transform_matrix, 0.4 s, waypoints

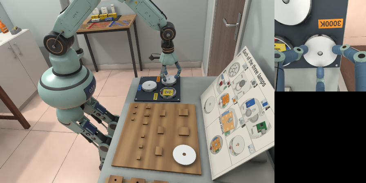R 517 59 47, -1 -1 -100, 51 86 -1, 56, tips 0 -37 146, 31 18 146, -31 18 146. Base. Camera 596 -784 617, -25 75 -61, 97 20 -14
matrix: -0.861 0.509 -0.009 0.517 0.509 0.861 -0.006 0.059 0.005 -0.009 -1.000 0.047; gripper: 0.056; thumb: 0.000 -0.037 0.146; index: 0.031 0.018 0.146; middle: -0.031 0.018 0.146
base: 0.000 0.000 0.000

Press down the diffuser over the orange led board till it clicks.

matrix: -0.861 0.509 -0.009 0.517 0.509 0.861 -0.006 0.059 0.005 -0.009 -1.000 0.043; gripper: 0.054; thumb: 0.000 -0.036 0.146; index: 0.030 0.017 0.146; middle: -0.031 0.017 0.147
